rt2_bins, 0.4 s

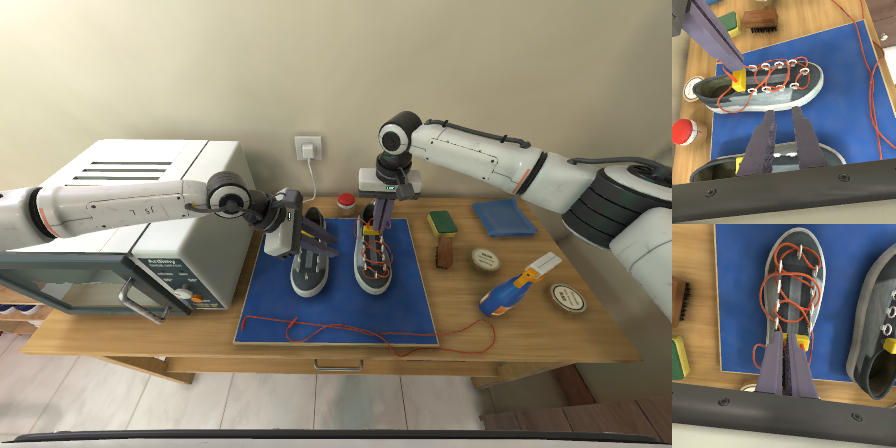R 555 -112 142, 3 1 -100, 5 100 1, 5. L 474 12 158, 16 -63 -76, -98 -2 -18, 22. Base. Head 0 49. Camera 148 0 609, 66 0 -75, 0 -100 0

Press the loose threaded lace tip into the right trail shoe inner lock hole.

0 128 128 126 128 128 128 224 128 128 128 128 128 128 212 128 128 128 128 128
